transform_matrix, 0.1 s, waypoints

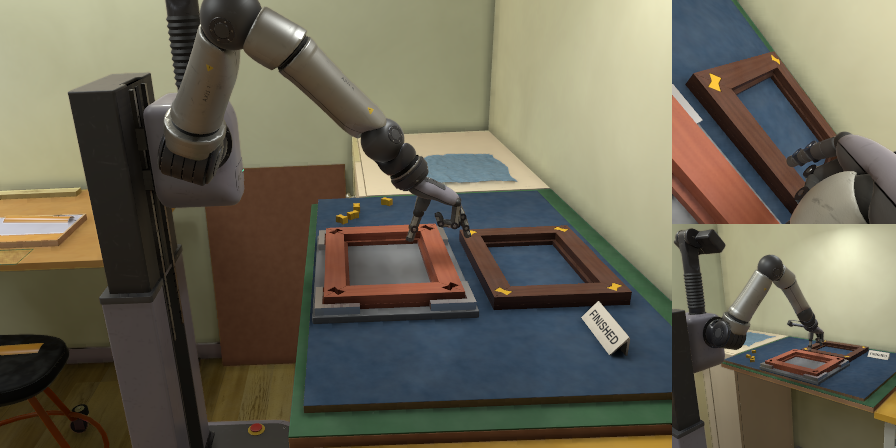R 502 -239 86, 1 0 -100, 100 3 1, 61, tips 12 -11 103, 13 89 104, 5 37 62, -8 33 55. Base. Camera 338 -1190 493, -1 93 -37, 100 0 -4
matrix: -0.035 0.999 0.005 0.502 0.999 0.035 -0.001 -0.239 -0.002 0.005 -1.000 0.086; gripper: 0.061; thumb: 0.012 -0.011 0.103; index: 0.013 0.089 0.104; middle: 0.005 0.037 0.062; ring: -0.008 0.033 0.055
base: 0.000 0.000 0.000

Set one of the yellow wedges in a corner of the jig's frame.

matrix: -0.046 0.999 -0.001 0.500 0.999 0.046 0.004 -0.237 0.004 -0.001 -1.000 0.086; gripper: 0.054; thumb: 0.012 -0.006 0.104; index: 0.013 0.078 0.105
